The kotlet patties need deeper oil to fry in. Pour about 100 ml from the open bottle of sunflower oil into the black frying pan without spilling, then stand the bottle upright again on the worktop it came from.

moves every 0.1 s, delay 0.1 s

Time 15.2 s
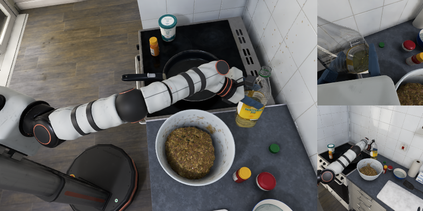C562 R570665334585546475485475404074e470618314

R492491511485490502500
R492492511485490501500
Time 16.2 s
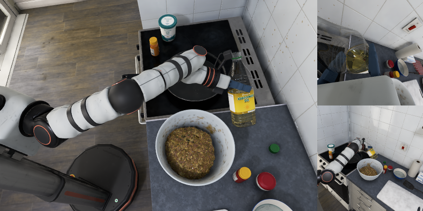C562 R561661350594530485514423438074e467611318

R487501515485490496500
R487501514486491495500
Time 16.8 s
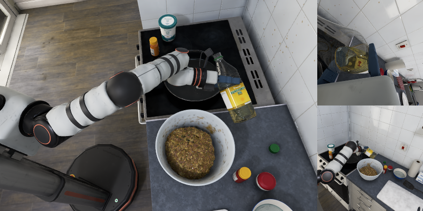C562 R555663358598519495515408464075e466611322

R494500503495497498500
R496499501
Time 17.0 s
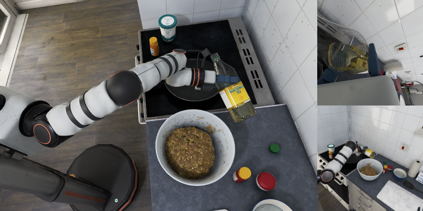C562 R554664359599517497515407468075e465611323

hold
hold
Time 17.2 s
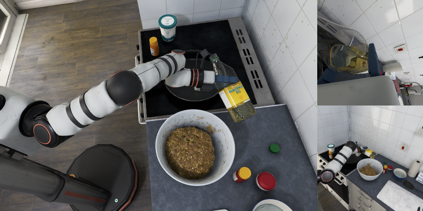C562 R553664359599517497515406469075e465611323

hold
hold
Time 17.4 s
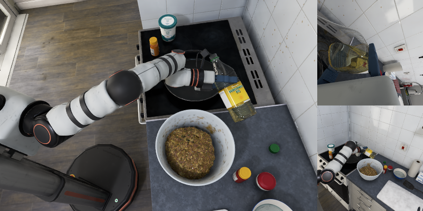C562 R553664359599517497515406469074e465611323

R498497499
R498496499
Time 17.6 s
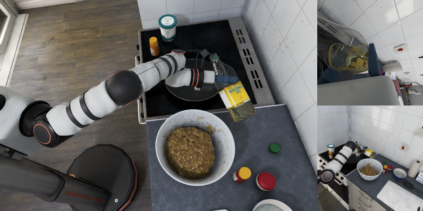C562 R553664359599517497515406469074e465611323

hold
hold
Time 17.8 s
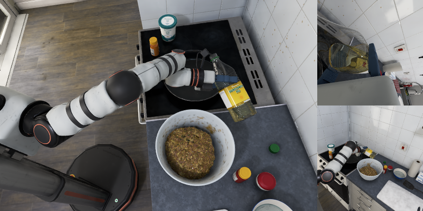C562 R553664359599517497515406469074e465611323

hold
R498498499496500498500
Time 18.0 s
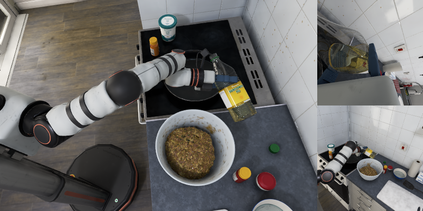C562 R553664359599517497515406469074e465611323

R498497499493500496500
R498496500490500495500
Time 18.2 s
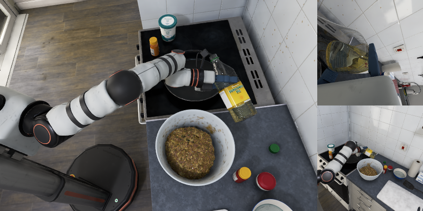C562 R553664359599515497513405472075e465611323

R497497501488500494500
R497497501486500494500
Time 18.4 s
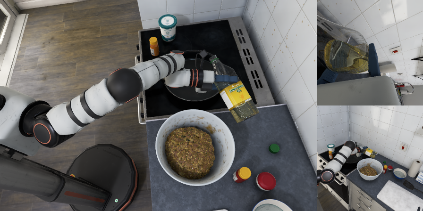C562 R553663359599511496510403480075e465611325

R497497502486500494500
R496498502488500494500
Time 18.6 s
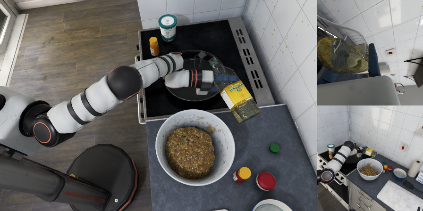C562 R553663360600506495505401490075e465612328

R496498502490500495500
R497498502492500496500
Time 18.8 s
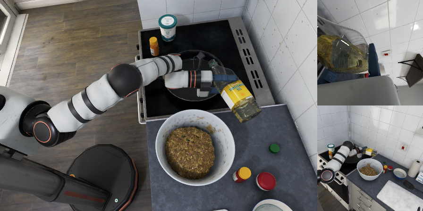C562 R553663360600501495501400498075e465614331

R497498501494500497500
R497497501495500498500
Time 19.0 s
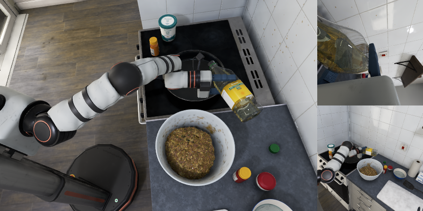C562 R553663361600498495498400504075e464615333

hold
R498498499499500499500
